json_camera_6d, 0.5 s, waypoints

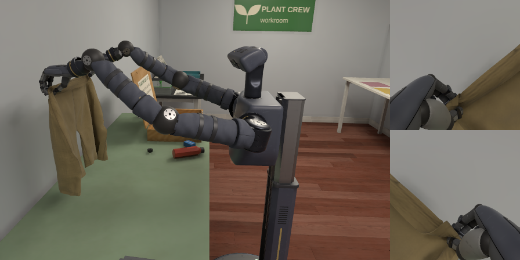R -498 -245 1426, -48 85 21, -86 -41 -30, 0, tips 19 45 122, 22 59 127, 4 53 125, -13 49 122, -28 51 110. L -511 -137 1118, -47 79 40, 85 53 -4, 0, tips 18 -44 122, 20 -60 126, 4 -55 124, -13 -52 121, -28 -53 109. Base. Camera 1588, 2 -94 -33
{"right": {"position": [-0.498, -0.245, 1.426], "rotation": [0.171, 0.327, -0.929, -0.863, -0.406, -0.302], "gripper": 0.000, "thumb": [0.019, 0.045, 0.122], "index": [0.022, 0.059, 0.127], "middle": [0.004, 0.053, 0.125], "ring": [-0.013, 0.049, 0.122], "little": [-0.028, 0.051, 0.110]}, "left": {"position": [-0.511, -0.137, 1.118], "rotation": [0.245, -0.319, 0.916, 0.849, 0.527, -0.044], "gripper": 0.000, "thumb": [0.018, -0.044, 0.122], "index": [0.020, -0.060, 0.126], "middle": [0.004, -0.055, 0.124], "ring": [-0.013, -0.052, 0.121], "little": [-0.028, -0.053, 0.109]}, "base": [0.000, 0.000, 0.000]}

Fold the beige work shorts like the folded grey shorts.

{"right": {"position": [-0.497, -0.227, 1.434], "rotation": [0.171, 0.329, -0.929, -0.868, -0.395, -0.300], "gripper": 0.000, "thumb": [0.018, 0.064, 0.113], "index": [0.020, 0.041, 0.119], "middle": [0.004, 0.047, 0.122], "ring": [-0.013, 0.049, 0.122], "little": [-0.028, 0.051, 0.110]}, "left": {"position": [-0.509, -0.118, 1.123], "rotation": [0.245, -0.315, 0.917, 0.856, 0.514, -0.052], "gripper": 0.001, "thumb": [0.018, -0.061, 0.114], "index": [0.020, -0.043, 0.120], "middle": [0.004, -0.050, 0.122], "ring": [-0.013, -0.052, 0.121], "little": [-0.028, -0.053, 0.109]}, "base": [0.000, 0.000, 0.000]}
